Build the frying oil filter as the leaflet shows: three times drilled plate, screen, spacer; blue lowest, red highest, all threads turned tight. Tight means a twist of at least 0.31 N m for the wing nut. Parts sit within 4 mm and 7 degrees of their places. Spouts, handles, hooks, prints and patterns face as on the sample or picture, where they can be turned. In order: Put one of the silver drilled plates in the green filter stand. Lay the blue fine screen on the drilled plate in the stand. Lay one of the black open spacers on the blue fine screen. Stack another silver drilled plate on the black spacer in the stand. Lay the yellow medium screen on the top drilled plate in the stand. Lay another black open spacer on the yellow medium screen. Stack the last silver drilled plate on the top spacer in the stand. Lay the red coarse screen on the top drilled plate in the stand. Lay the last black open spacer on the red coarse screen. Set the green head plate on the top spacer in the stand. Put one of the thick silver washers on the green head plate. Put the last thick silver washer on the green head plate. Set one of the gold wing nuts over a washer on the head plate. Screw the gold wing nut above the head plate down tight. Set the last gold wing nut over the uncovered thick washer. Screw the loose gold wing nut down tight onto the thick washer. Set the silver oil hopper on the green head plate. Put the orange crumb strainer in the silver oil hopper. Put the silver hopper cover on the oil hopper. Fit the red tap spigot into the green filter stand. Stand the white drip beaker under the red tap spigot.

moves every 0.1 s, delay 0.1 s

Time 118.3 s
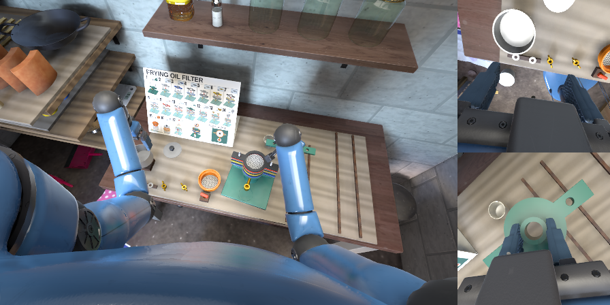C561 R559681359534586539571504429036e549650260 L412680361500600500598500479094e436647289

R451489486501505500500
R450498484501505499500
R453503484501504499500
R459505486501503500500
R470505489501502500500
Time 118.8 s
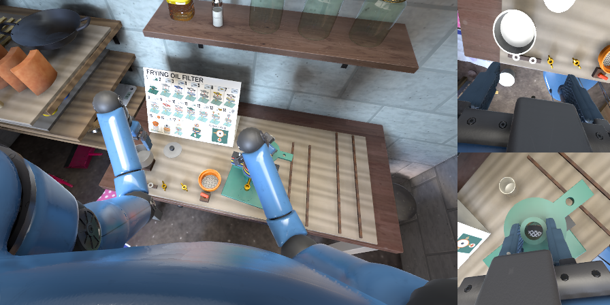C561 R533680352538585537565504424036e542649259 L412680361500600500598500479094e437647289

R481503493501502500500
R491501497
R497499499500500500500
hold
hold
hold
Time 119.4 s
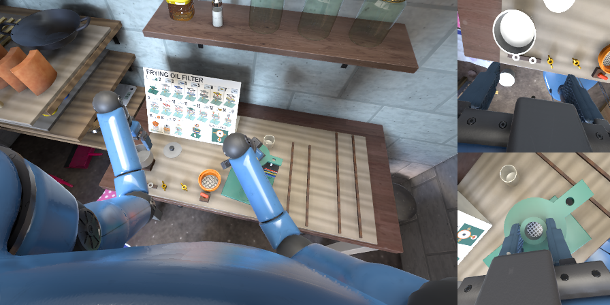C561 R528681350539584537563504423036e540649259 L412680361500600500598500479094e437647289

hold
R500498499
hold
R500498499
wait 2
R499504498
R497509498500499499500
R497509498
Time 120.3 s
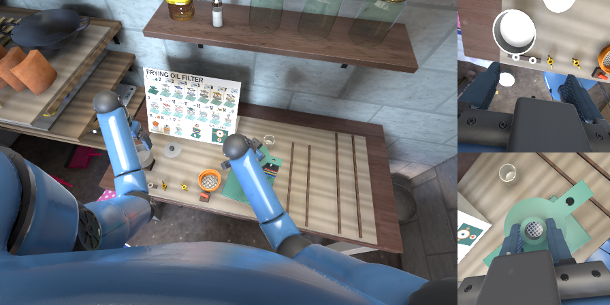C561 R527683350539584537564504423036e541649258 L412680361500600500598500479094e437647289

R498507499500500498500
R499508499500500497500
R499509499499500497500
R499510499
R499509498
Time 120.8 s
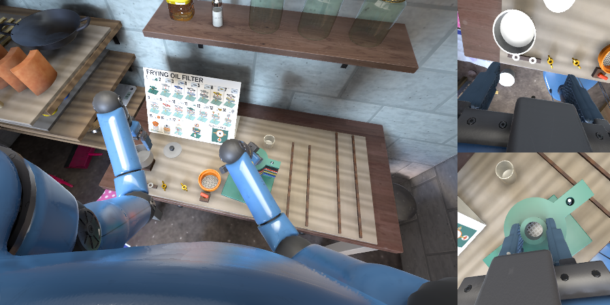C561 R527689350542583536565500424036e540649258 L412680360500600500598500479094e437647289

R501506499496501504500
R502503500493501507500
R502501501496501505500
R500499500499500502500
hold
